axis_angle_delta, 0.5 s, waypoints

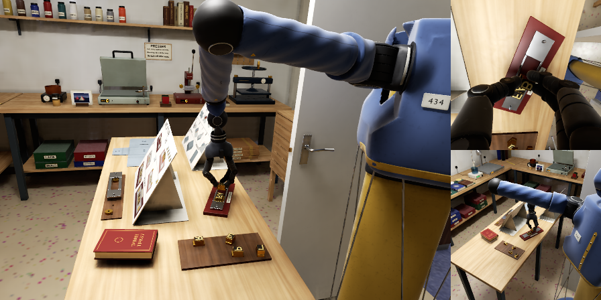R 162 -705 73, -4 8 -100, -60 80 9, 14, tips 0 -20 176, 15 11 175, -15 23 179. Base. Camera 1184 -284 624, -87 -35 -35, -39 92 6

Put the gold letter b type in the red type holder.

position: 0.0 0.0 -0.2; rotation: -0.49 0.86 0.14 0.4; gripper: 0.0; thumb: 0.0 0.9 -0.3; index: 0.0 0.0 0.0; middle: 0.0 -1.4 -0.4
base: 0.0 0.0 0.0
